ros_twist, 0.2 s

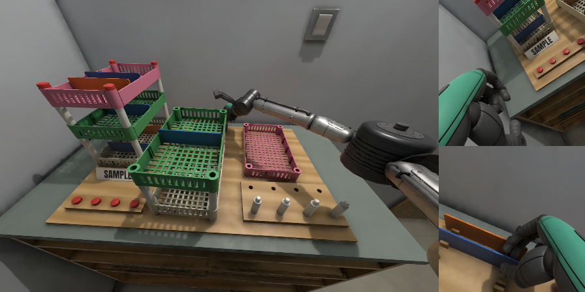R 732 -86 938, 16 35 -92, 98 -14 12, 14, tips 15 32 124, 24 61 126, 6 61 125, -10 40 66, -21 39 60. L 226 445 1112, 0 0 -100, -99 15 0, 19, tips 17 -23 107, 17 -71 107, 7 -44 74, -10 -40 66, -21 -39 60. Base. Camera 148 -9 1295, 76 -9 -64, -10 -99 1

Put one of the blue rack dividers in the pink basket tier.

right_twist: {linear: {x: 0.006, y: -0.002, z: -0.040}, angular: {x: 0.00, y: 0.00, z: 0.00}}
right_gripper: {position: 0.005}
right_thumb: {thumb_x: 0.001, thumb_y: 0.024, thumb_z: 0.000}
right_index: {index_x: 0.000, index_y: -0.030, index_z: 0.000}
right_middle: {middle_x: 0.000, middle_y: -0.025, middle_z: 0.001}
right_ring: {ring_x: 0.000, ring_y: 0.000, ring_z: 0.000}
right_little: {little_x: 0.000, little_y: 0.000, little_z: 0.000}
left_twist: {linear: {x: 0.000, y: 0.000, z: 0.000}, angular: {x: 0.00, y: 0.00, z: 0.00}}
left_gripper: {position: 0.019}
left_thumb: {thumb_x: 0.000, thumb_y: 0.000, thumb_z: 0.000}
left_index: {index_x: 0.000, index_y: 0.000, index_z: 0.000}
left_middle: {middle_x: 0.000, middle_y: 0.000, middle_z: 0.000}
left_ring: {ring_x: 0.000, ring_y: 0.000, ring_z: 0.000}
left_little: {little_x: 0.000, little_y: 0.000, little_z: 0.000}
cmd_vel: {linear: {x: 0.000, y: 0.000}, angular: {z: 0.00}}
